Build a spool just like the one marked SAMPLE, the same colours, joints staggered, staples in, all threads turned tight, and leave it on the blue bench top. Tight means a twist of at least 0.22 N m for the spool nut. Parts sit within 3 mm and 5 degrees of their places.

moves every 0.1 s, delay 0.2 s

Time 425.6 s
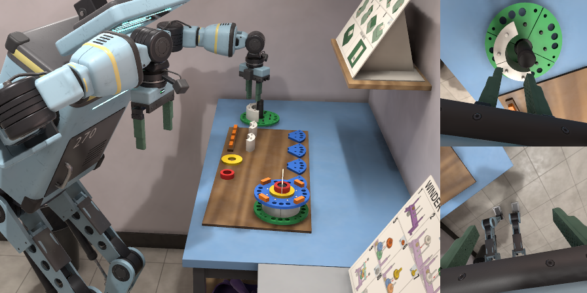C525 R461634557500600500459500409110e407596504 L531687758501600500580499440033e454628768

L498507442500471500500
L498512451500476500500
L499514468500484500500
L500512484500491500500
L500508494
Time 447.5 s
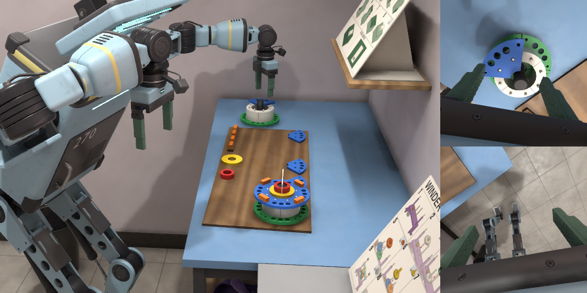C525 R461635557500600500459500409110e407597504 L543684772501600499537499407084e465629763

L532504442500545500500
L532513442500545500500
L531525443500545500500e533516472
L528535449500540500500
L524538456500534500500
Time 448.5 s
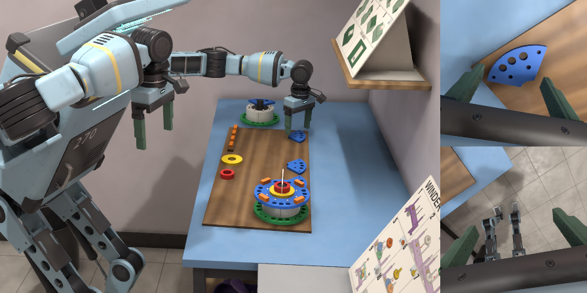C525 R461635557500600500459500409110e407597504 L568703724500600500421500439084e493645740

hold
L501503499
L501507498
L501509498
L501508499
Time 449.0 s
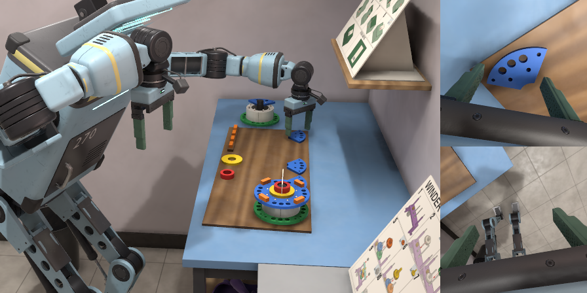C525 R461635557500600500459500409110e407597504 L569704723500600500421500439084e493646739

L500505499
L500503500500500499480
hold
hold
hold
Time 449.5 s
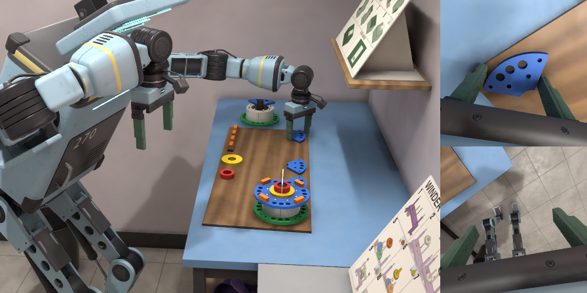C525 R461635557500600500459500409110e407597504 L569707723500600500421500439070e493647739

L500499500
L500494500
L499487502
L495474511
L490465522499502500500
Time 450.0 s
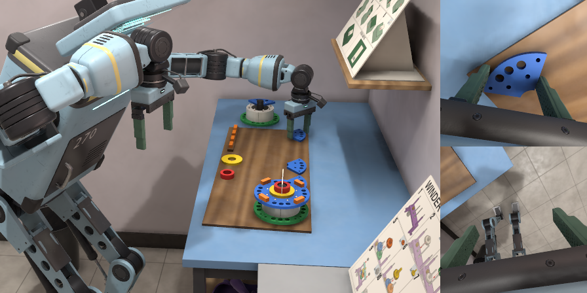C525 R461635557500600500459500409110e407597504 L569704723501600500421500439069e493646740

L484470537499504500500
L479481548499505500500
L475491556500505500500
L475497556500505500500
L477499551499505500500
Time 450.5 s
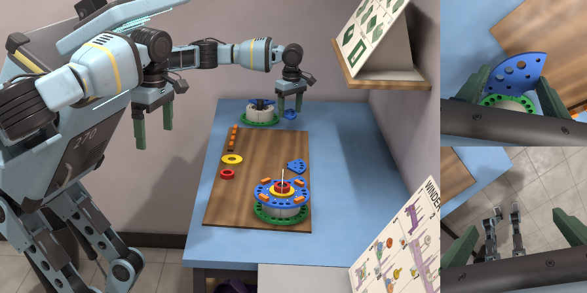C525 R461635557500600500459500409110e407597504 L561691742501600499417500444069e485640749

L480499543499504500500
L487499528500503500500
L494500514
L499500505
hold
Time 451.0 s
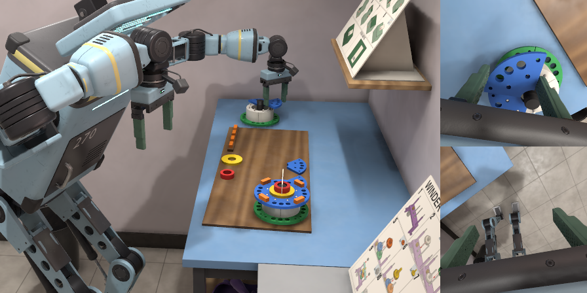C525 R461635557500600500459500409110e407597504 L551691764501600498413500451069e473634759

L500500500
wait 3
L498501500501499500500
L497503500
L497504501501499500500
L498505501
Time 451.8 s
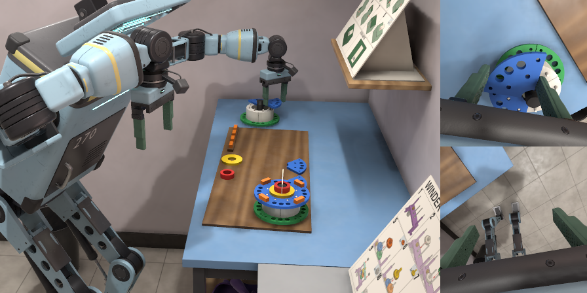C525 R461635557500600500459500409110e407597504 L551692765501600499413501450069e473634759

L499505500
L500504500500499500500
L500504500
L500505500
L500504500
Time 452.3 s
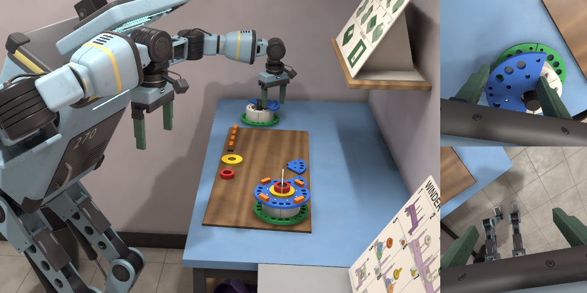C525 R461635557500600500459500409110e407597504 L550694765501600500414501448069e472634759

L500503500
hold
hold
L500500500500500500510
L501499500500500500504
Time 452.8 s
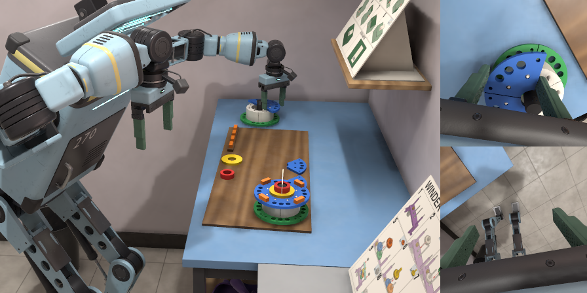C525 R461635557500600500459500409110e407597504 L550696765501600500414501448069e472634759

L501494500
L500489500
L499483501
L500480500
L501487496
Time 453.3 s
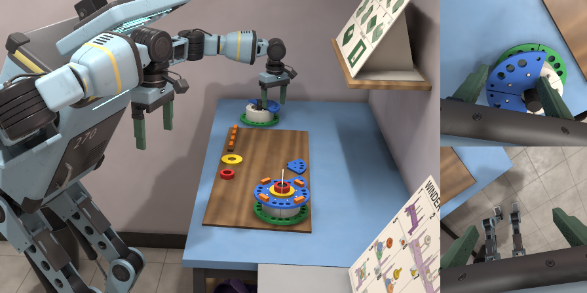C525 R461635557500600500459500409110e407597504 L550692765501600500414501448073e472634759

L502496488500499500511
L504500473
L505501457500499500500
L507501443500498501500
L508500436500498501500e516507489
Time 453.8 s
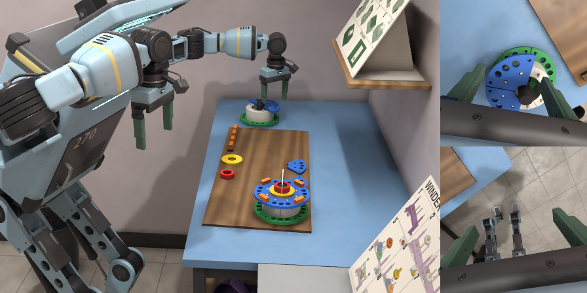C525 R461635557500600500459500409110e407597504 L551688757501600500415501447084e473634759

L508500432500498500500
L508500432500498500500
L508502432500498500500
L508501432500498500500
L508500433499498500500e530509469
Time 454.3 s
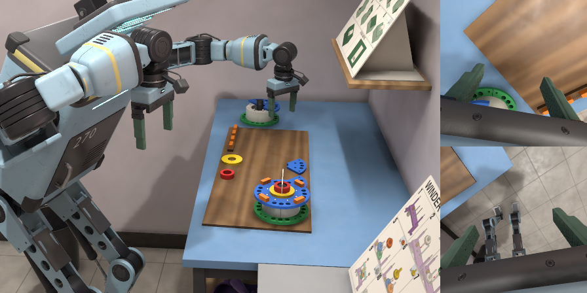C525 R461635557500600500459500409110e407597504 L554688725501600501417501444084e482638752

L508501433499498500500
L508506432500498500500
L508514434500498500500
L507526440500498500500
L505535450
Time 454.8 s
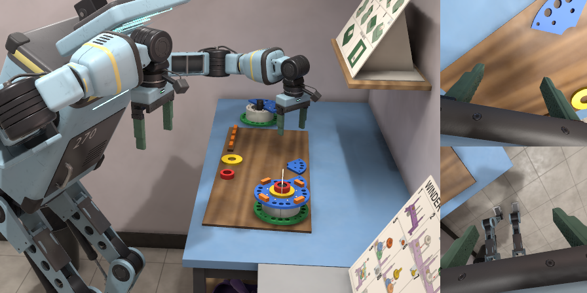C525 R461635557500600500459500409110e407597504 L558689684500600500419501441084e500646729

L503530468
L502518484
L501508495
hold
L500500500
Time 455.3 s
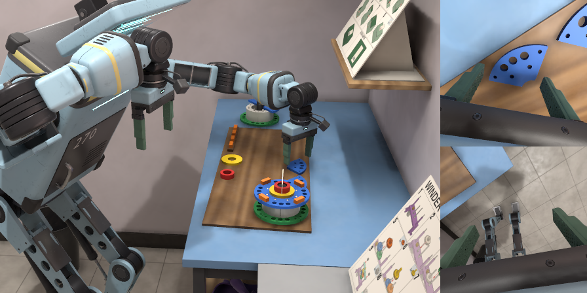C525 R461635557500600500459500409110e407597504 L560703664500600501420500439084e504653717

hold
hold
L500503499500499500500
L501507498
L501508498
L501507499
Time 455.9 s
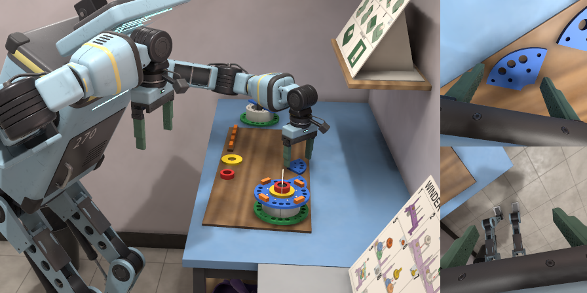C525 R461635557500600500459500409110e407597504 L561704664500600500421500439084e504653717

L500505500
L500503500500500500480
hold
hold
hold
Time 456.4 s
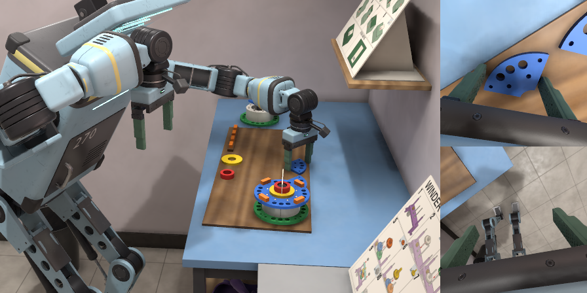C525 R461635557500600500459500409110e407597504 L561706663500600500421500439070e504654716

L500499500
L500494501
L499487503499501500500
L496474512499507500500e498486514
L493462524500514501500e494479524
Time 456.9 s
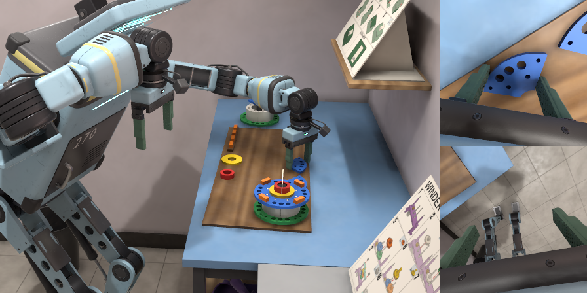C525 R461635557500600500459500409110e407597504 L561704664500600500421500439069e504653717

L488455541500522501500
L484457555500530501500
L482465563499534500500
L481475565499535501500
L480487565500536501500
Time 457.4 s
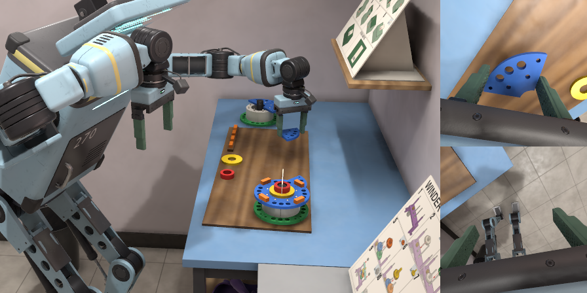C525 R461635557500600500459500409110e407597504 L554683688501600499402501481069e495642738

L480495566500536500500
L480500566500536500500
L481500565500536500500
L481499566500536500500
L481499564500535500500
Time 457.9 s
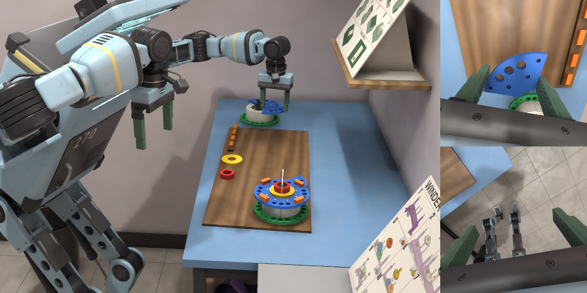C525 R461635557500600500459500409110e407597504 L544680720501600499409501541069e478635755

L483501557500532500500
L485506548500527500500
L490518532500518500500e485496506
L495528516500510500500
L499525506
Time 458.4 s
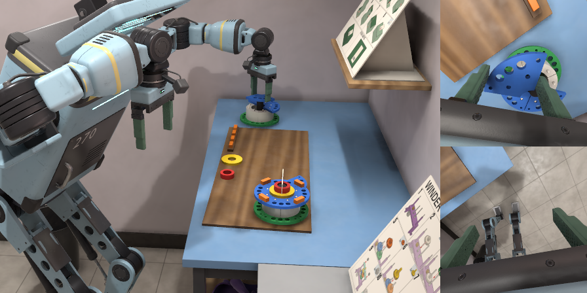C525 R461635557500600500459500409110e407597504 L535683752501600498447502585069e459625766

L499517502
L500508500
L500502500
hold
hold
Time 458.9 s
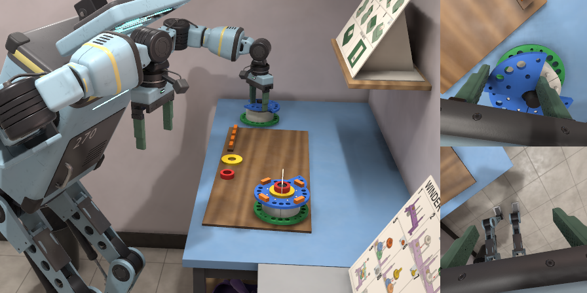C525 R461635557500600500459500409110e407597504 L535692754501600498450502587069e459626766

L500501501501499499500
L500503503
L500504503500499499500
L500504502500499499500
L500504501
L500504500
L501505500500499500500
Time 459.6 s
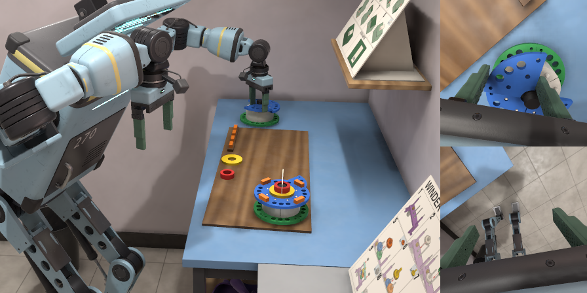C525 R461635557500600500459500409110e407597504 L535693755503600499449502586069e458626766

L501505500
L500504500500499500500
L500503500
hold
hold
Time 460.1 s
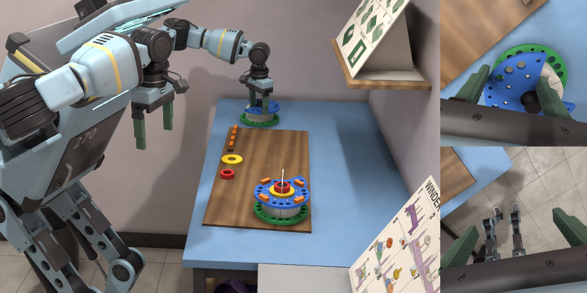C525 R461635557500600500459500409110e407597504 L535696755503600499448502585069e459626766

hold
L500501500500500500510
L501499499500500500504
L501494499
L500488500
L500483499
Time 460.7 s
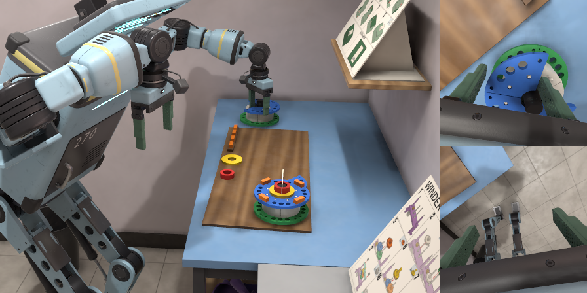C525 R461635557500600500459500409110e407597504 L536695754503600499448502585073e459626766

L500481497500500500511
L502487487
L505496475500499501500
L509500457
L511501443500499500500
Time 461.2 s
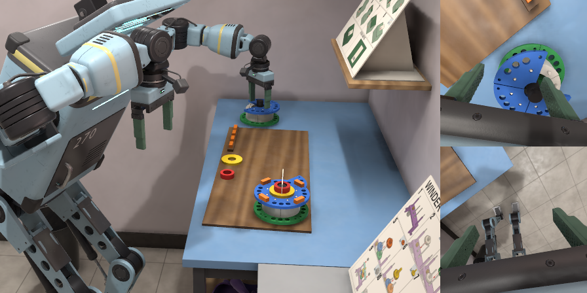C525 R461635557500600500459500409110e407597504 L537688749503600499447502585084e460626765

L512501436500498500500
L512501433
L512501433500499501500
L512501433500498501500e539517472
L513500433500498500500e538516468
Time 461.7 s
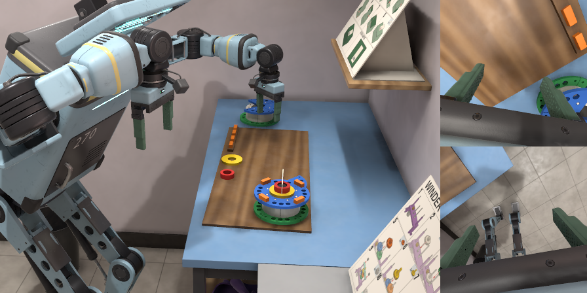C525 R461635557500600500459500409110e407597504 L542688714502600499445501583084e476636757

L513499433e538516463
L512502433500499501500e537516458
L512501433500498500500e535513454
L512500433500498500500e532510450
L512501434e529507447
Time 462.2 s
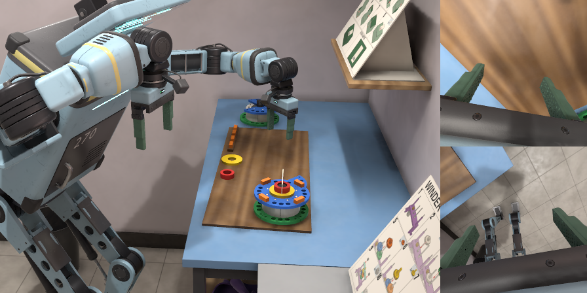C525 R461635557500600500459500409110e407597504 L549688678501600500442501582084e497644735

L512506433500499500500
L511514434500498500500
L510526441
L509535452
L506530469500499499500
